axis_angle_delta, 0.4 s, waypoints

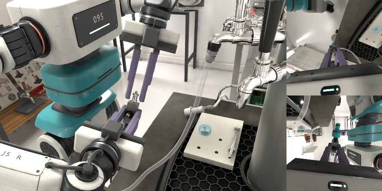R 363 -193 1054, -26 95 -18, -95 -22 22, 26. L 366 -169 1093, -10 -44 -89, 84 44 -31, 23. Base. Camera 652 -597 1417, -44 72 -54, 87 48 -7

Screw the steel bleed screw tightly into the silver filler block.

right position: 0.0 0.0 0.0; rotation: 0.83 -0.37 0.41 0.3; gripper: 0.0
left position: 0.0 0.0 0.0; rotation: 0.10 0.45 0.89 50.2
base: 0.0 0.0 0.0
